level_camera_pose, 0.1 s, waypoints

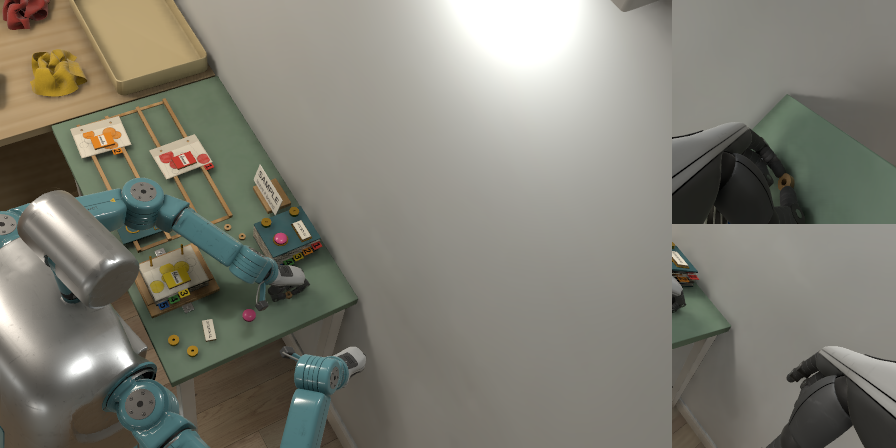R 197 1491 629, 0 100 0, 77 0 64, 72, tips 15 -12 123, 16 106 124, 6 44 74. L 85 1670 913, 0 100 0, -90 0 -44, 5, tips 17 -33 106, 18 -62 108, 7 -44 74. Base. Camera 1665, 10 82 56, 99 -12 0
R549873407500600500577500564072t500500500i500500500m500500500 L521917478500600500410500456005t500500500i500500500m500500500 B500500500

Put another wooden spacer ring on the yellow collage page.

R549873407500600500577500564071 L521918478500600500410500456004t500500499i500501499m500500498
